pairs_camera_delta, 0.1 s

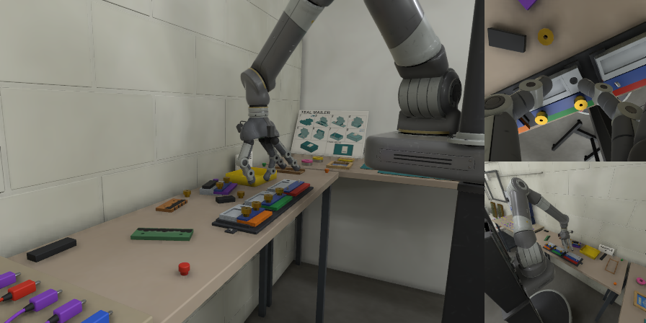R 52 41 987, 2 98 19, 83 -13 55, 34, tips 0 -30 176, 30 121 160, 0 28 178, -30 124 157. Base. Camera 1085, 1 -99 -17

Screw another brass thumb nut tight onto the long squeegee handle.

position x=-24 y=-2 z=+11 rotation rx=+0.3 ry=-21.2 rz=-3.6 thumb thumb_x=+0 thumb_y=+0 thumb_z=+0 index index_x=+0 index_y=+3 index_z=-3 middle middle_x=+0 middle_y=+0 middle_z=+0 ring ring_x=+0 ring_y=+0 ring_z=+0 | base forward=+0 left=+0 turn_left=+0.0
